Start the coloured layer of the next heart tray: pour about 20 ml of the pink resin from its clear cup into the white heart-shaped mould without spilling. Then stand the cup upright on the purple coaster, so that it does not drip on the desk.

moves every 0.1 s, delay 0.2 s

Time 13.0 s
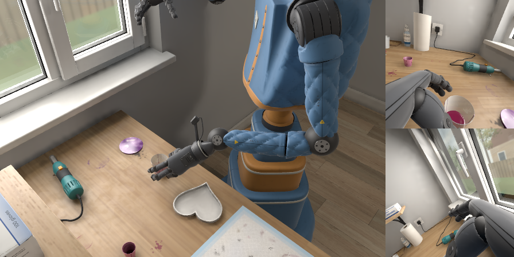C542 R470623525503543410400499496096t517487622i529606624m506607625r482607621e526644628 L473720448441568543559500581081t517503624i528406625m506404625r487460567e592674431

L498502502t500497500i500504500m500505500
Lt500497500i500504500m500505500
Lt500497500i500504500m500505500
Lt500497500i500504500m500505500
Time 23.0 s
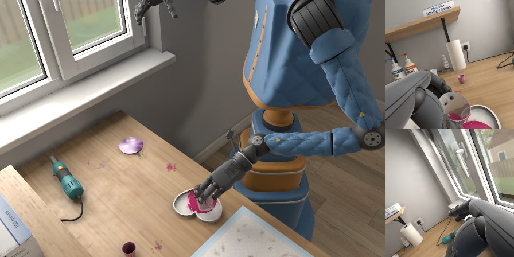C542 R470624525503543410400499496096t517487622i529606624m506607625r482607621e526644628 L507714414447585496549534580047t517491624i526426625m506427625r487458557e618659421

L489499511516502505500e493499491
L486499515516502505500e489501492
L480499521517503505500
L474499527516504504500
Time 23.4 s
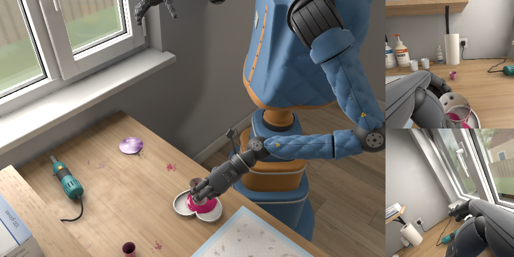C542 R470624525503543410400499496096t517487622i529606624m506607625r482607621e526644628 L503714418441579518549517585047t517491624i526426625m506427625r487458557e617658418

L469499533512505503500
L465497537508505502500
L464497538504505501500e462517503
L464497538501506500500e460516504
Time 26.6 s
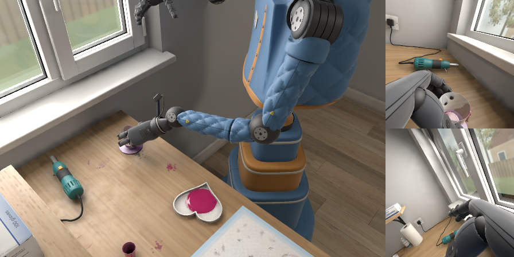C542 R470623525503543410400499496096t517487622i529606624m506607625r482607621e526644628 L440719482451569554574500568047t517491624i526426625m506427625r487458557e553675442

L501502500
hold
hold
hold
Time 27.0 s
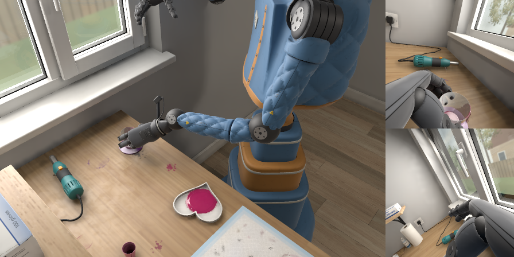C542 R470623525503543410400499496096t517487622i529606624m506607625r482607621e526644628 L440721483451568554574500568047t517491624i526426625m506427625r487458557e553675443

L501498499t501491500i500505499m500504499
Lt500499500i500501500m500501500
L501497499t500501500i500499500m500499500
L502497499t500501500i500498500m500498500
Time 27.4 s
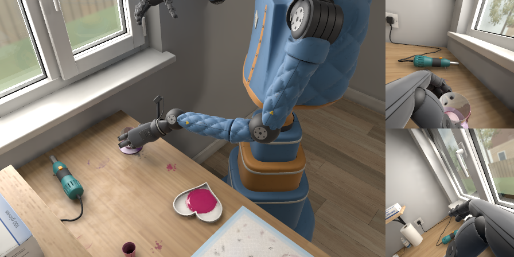C542 R470624525503543410400499496096t517487622i529606624m506607625r482607621e526644628 L440721482451568554574500568048t517491624i526426625m506427625r487458557e553675443

L502497499t500501500i500498500m500498500
L502496499t500502500i500498500m500497500
L504492497t500506500i501490500m500490500r500501503
L507487494t501510500i501485500m500484500r500501505
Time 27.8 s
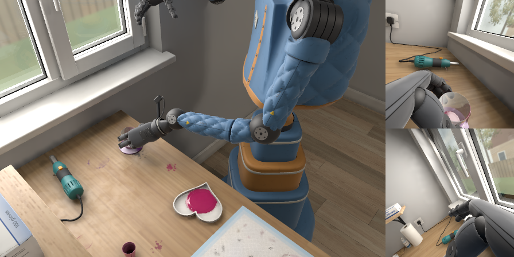C542 R470623525503543410400499496096t517487622i529606624m506607625r482607621e526644628 L441720482451568554574500568053t516494624i526423625m506424625r487458557e554675443

L510480491t501512500i502482500m500481500r500502506
L512473490t500511499i501487499m500485499r500501506e507497479
L511465492t500505499i501492499r500500505e505495478
L510461495t500499500e502495482
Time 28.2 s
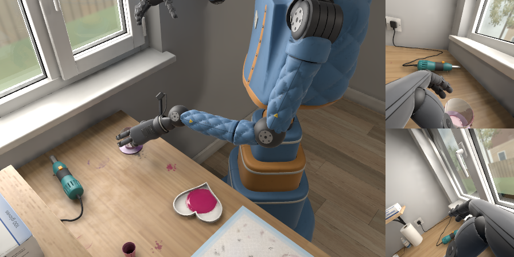C542 R470623525504543410400499496096t517487622i529606624m506607625r482607621e526644628 L444714479451568554574500568083t517505624i528406625m506406625r487460562e556675439

L508464498m500499500e500496487
L506470500e498496491
L504475500
L503481500
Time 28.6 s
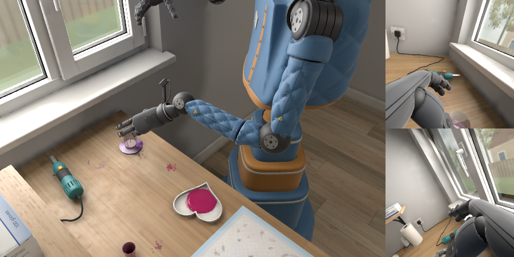C542 R470623525504543410400499496096t517487622i529606624m506607625r482607621e526644628 L448697477451568554573500568089t517507623i528401624m506401624r487459566e558672430

L502490500
hold
hold
hold
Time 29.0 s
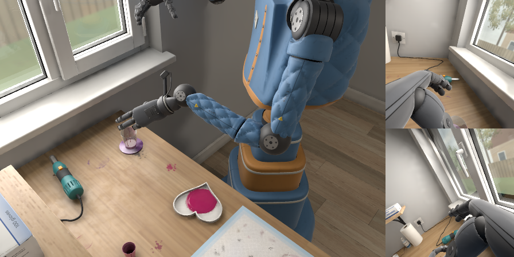C542 R470624525503543410400499496096t517487622i529606624m506607625r482607621e526644628 L448692477451568554574500568089t517506624i528401624m506401624r487459566e558672429

hold
hold
hold
hold
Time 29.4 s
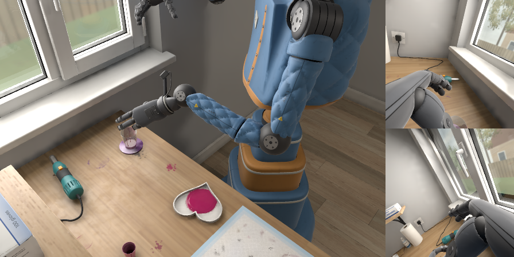C542 R470624525503543410400499496096t517487622i529606624m506607625r482607621e526644628 L448692477451568554574500568089t517506624i528401624m506401624r487459566e558672429

hold
hold
L501498500
hold
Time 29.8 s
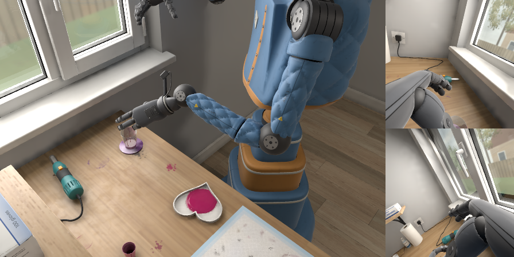C542 R470623525503543410400499496096t517487622i529606624m506607625r482607621e526644628 L448692477451568554574500568089t517506624i528401624m506401624r487459566e558672429

hold
hold
hold
hold
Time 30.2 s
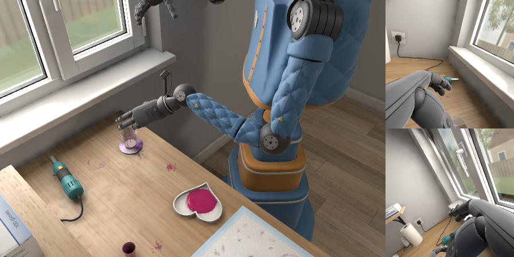C542 R470623525503543410400499496096t517487622i529606624m506607625r482607621e526644628 L448692477451568554574500568089t517506624i528401624m506401624r487459566e557672429

done
